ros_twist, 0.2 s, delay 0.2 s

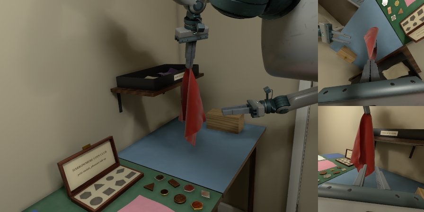R 527 -158 211, 59 80 -9, 81 -59 0, 32. L 577 5 451, 35 -12 -93, 15 99 -7, 2. Base. Camera -258 605 589, 85 -44 -30, -48 -87 -8

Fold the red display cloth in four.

right_twist: {linear: {x: -0.012, y: 0.055, z: -0.025}, angular: {x: 0.06, y: -0.05, z: 0.39}}
right_gripper: {position: 0.032}
left_twist: {linear: {x: 0.000, y: 0.000, z: 0.000}, angular: {x: 0.00, y: 0.00, z: 0.00}}
left_gripper: {position: 0.000}
cmd_vel: {linear: {x: 0.000, y: 0.000}, angular: {z: 0.00}}
